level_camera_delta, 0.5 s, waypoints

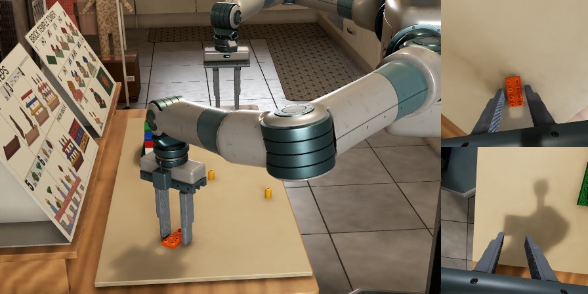R 9 628 1705, 0 100 0, -100 0 -4, 43. L -103 683 1096, 0 100 0, 84 0 -54, 43. Base. Camera 711, -1 41 91, 100 2 0

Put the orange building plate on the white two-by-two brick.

R500500500 L501503501500500501472 B500500500
